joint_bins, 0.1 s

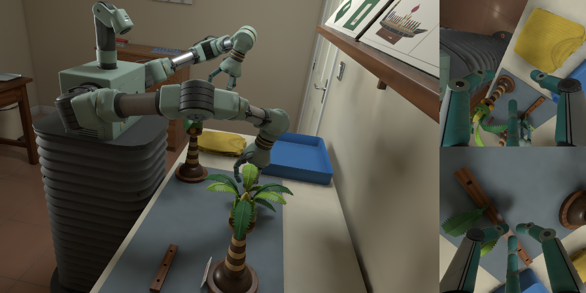R joints 107 7 -128 62 -74 96 71, 547 -72 90, -27 1 -96, -48 86 14, 15, tips 0 -16 146, 13 8 146, -14 7 146. L joints 115 50 -89 101 -109 147 59, 382 257 290, -32 -9 -94, 49 83 -25, 70, tips 0 43 146, 37 -21 147, -37 -21 146. Torso joints 310. Base. Camera 571 -990 648, -12 89 -43, 98 18 10

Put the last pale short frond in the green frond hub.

125 130 128 126 128 126 125 28 128 128 128 128 128 128 128 128 128 128 128 128 128 128 128 128 126 128 128 128 128 128 128 128 128 128 128 128 128 128
